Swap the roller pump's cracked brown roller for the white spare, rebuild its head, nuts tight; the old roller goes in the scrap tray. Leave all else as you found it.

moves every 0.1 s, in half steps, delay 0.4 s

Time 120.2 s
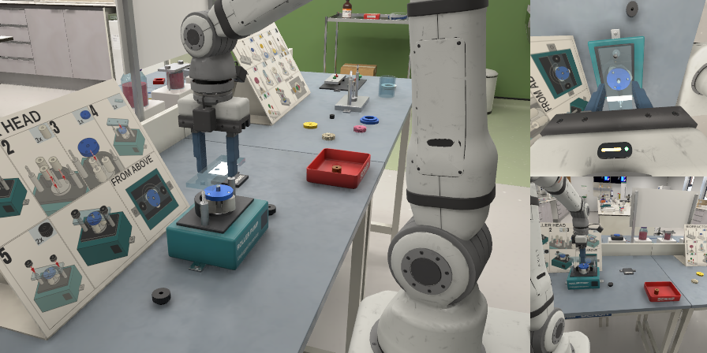C523 R479587456500600500594500465047e550494408

R500508500
R500510500
R502510499
R502510499
R500510500
R499512503
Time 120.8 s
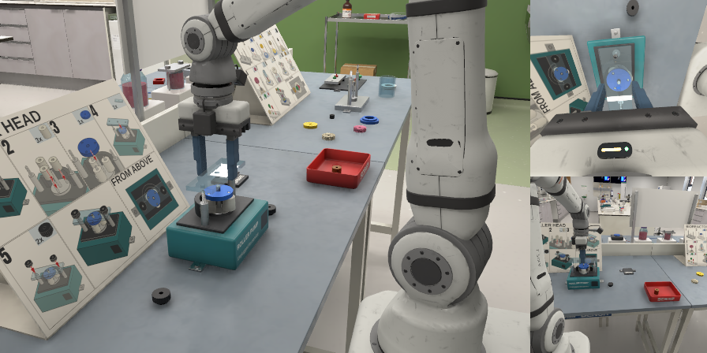C523 R479589456500600500594500465047e550494408

R500514500
R500514500
R500512500
R500510500
R500506500
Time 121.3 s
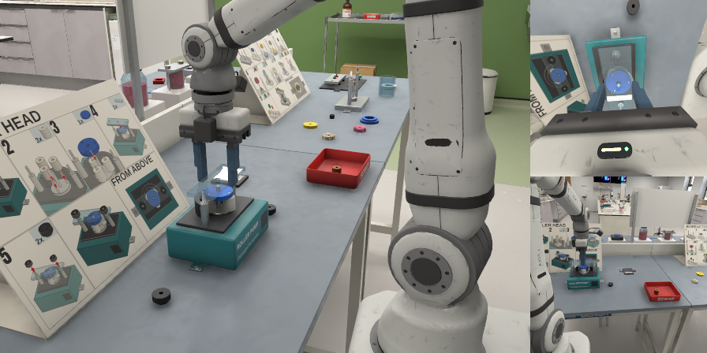C523 R479592456500600500594500465047e549494409

hold
hold
R500502500500502500518
hold
R500502500500500500500
